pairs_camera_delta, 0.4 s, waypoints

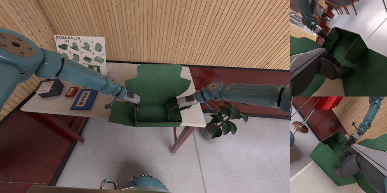R 190 77 624, -17 51 84, -98 -9 -15, 15, tips 15 32 124, 15 81 124, 6 44 69. L -62 56 642, 1 47 88, -100 -2 2, 0, tips 17 -41 123, 18 -53 124, 7 -45 62. Base. Head 3 49. Camera 1358, 0 -66 -75

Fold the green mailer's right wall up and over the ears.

R: position x=+0 y=+2 z=+0 rotation rx=-0.5 ry=-5.7 rz=+3.1 grip=-1 thumb thumb_x=+0 thumb_y=+0 thumb_z=+0 index index_x=+0 index_y=+0 index_z=+1 middle middle_x=+0 middle_y=+0 middle_z=+0 | L: position x=-1 y=+0 z=+3 rotation rx=-0.1 ry=-0.2 rz=+0.1 thumb thumb_x=+5 thumb_y=-16 thumb_z=-7 index index_x=+2 index_y=+17 index_z=-9 middle middle_x=+0 middle_y=+0 middle_z=+0 | base forward=+0 left=-1 turn_left=+0.0 | head pan=+0.0 tilt=-0.1
